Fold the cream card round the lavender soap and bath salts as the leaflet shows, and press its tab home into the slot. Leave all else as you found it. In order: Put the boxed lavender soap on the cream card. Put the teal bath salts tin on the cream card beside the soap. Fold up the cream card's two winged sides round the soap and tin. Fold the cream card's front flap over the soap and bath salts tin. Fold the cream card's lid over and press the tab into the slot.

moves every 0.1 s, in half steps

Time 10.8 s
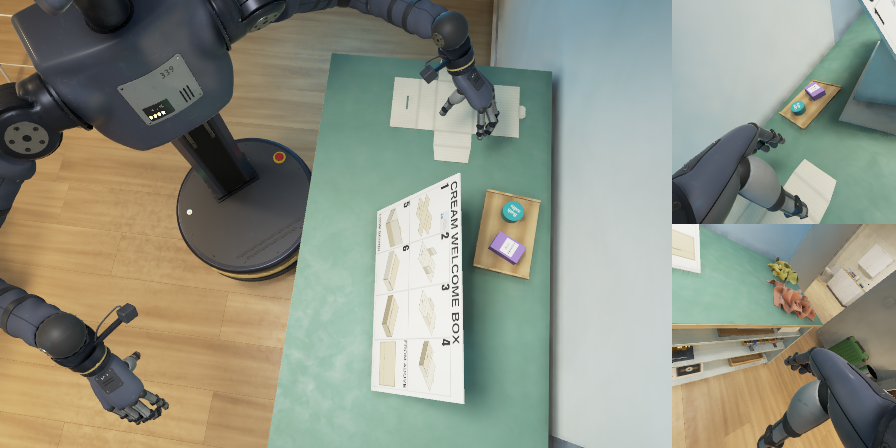C573 R394743244500600500555500416096t515488623i521606624m504606625r487607622l472604602e307708297 L563748386489598486420500559086t515500626i521401626m504398626r488398622l472398604e495722463

L577516436
L573514429
L564514423
R500500500 L558514417499498498500
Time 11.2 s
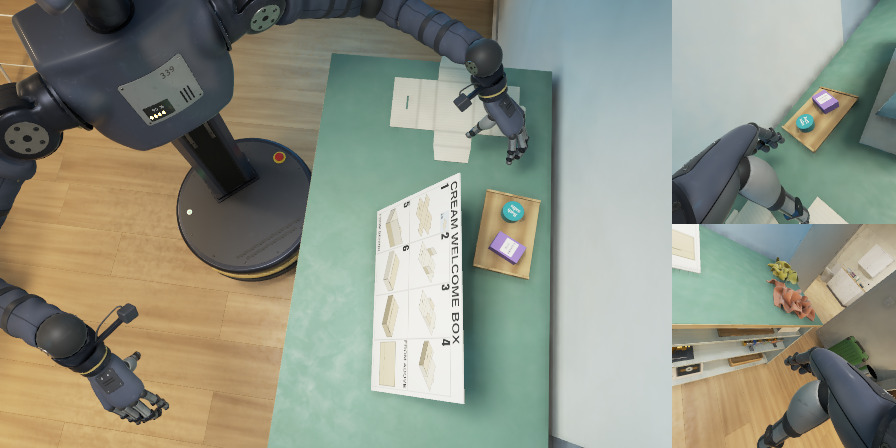C573 R394743244500600500555500416096t515488623i521606624m504606625r487607622l472604602e307708297 L578752372489598486420499560094t515507624i521399625m504398625r488398622l472399604e510718450

L551514413
L542514406
L532514403
L525514398
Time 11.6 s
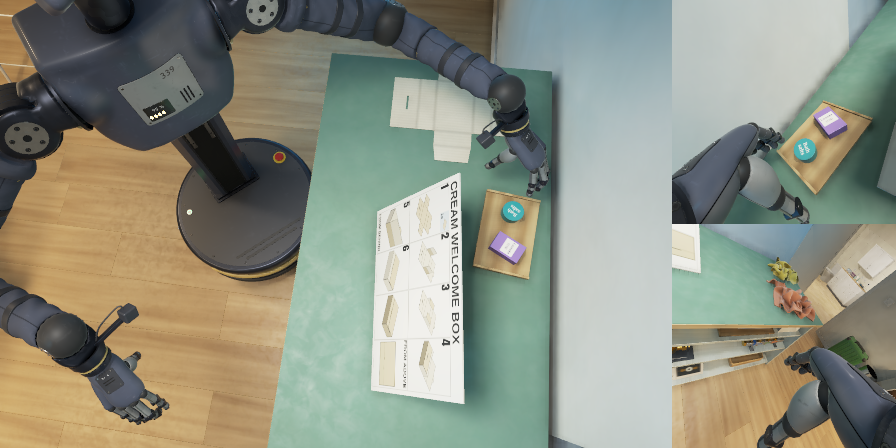C573 R394743244500600500555500416096t515488623i521606624m504606625r487607622l472604602e307708297 L588755353489598486419499559094t515507624i521399625m504398625r488398622l472399604e518719431

L516512397
L508512395
L501512395
L494510399
